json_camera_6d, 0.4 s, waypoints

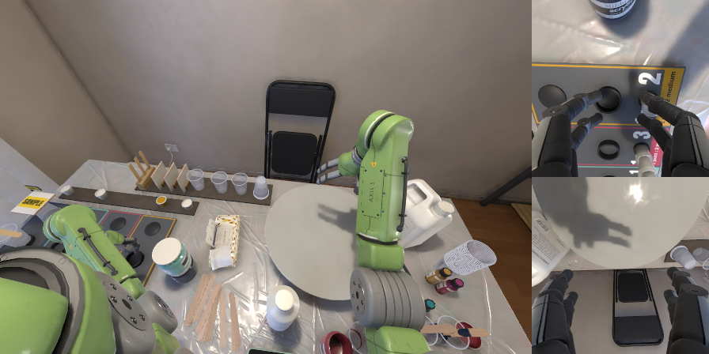R 243 6 635, 3 36 93, -99 -12 8, 126, tips 18 -74 147, 18 74 147, -18 74 147, -18 -74 147. L -469 279 677, -1 66 75, -14 74 -66, 52, tips 19 34 147, 18 -34 147, -18 -34 147, -18 34 147. Base. Camera 785, 0 -66 -75
{"right": {"position": [0.243, 0.006, 0.635], "rotation": [-0.136, 0.925, -0.356, -0.990, -0.116, 0.079], "gripper": 0.126, "thumb": [0.018, -0.074, 0.147], "index": [0.018, 0.074, 0.147], "middle": [-0.018, 0.074, 0.147], "ring": [-0.018, -0.074, 0.147]}, "left": {"position": [-0.469, 0.279, 0.677], "rotation": [0.990, 0.107, -0.088, -0.138, 0.742, -0.656], "gripper": 0.052, "thumb": [0.019, 0.034, 0.147], "index": [0.018, -0.034, 0.147], "middle": [-0.018, -0.034, 0.147], "ring": [-0.018, 0.034, 0.147]}, "base": [0.000, 0.000, 0.000]}

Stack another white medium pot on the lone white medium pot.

{"right": {"position": [0.243, 0.006, 0.635], "rotation": [-0.136, 0.925, -0.356, -0.990, -0.115, 0.079], "gripper": 0.126, "thumb": [0.018, -0.074, 0.147], "index": [0.018, 0.074, 0.147], "middle": [-0.018, 0.074, 0.147], "ring": [-0.018, -0.074, 0.147]}, "left": {"position": [-0.401, 0.172, 0.771], "rotation": [0.990, 0.104, -0.091, -0.138, 0.745, -0.653], "gripper": 0.052, "thumb": [0.019, 0.034, 0.147], "index": [0.018, -0.034, 0.147], "middle": [-0.018, -0.034, 0.147], "ring": [-0.018, 0.034, 0.147]}, "base": [0.000, 0.000, 0.000]}
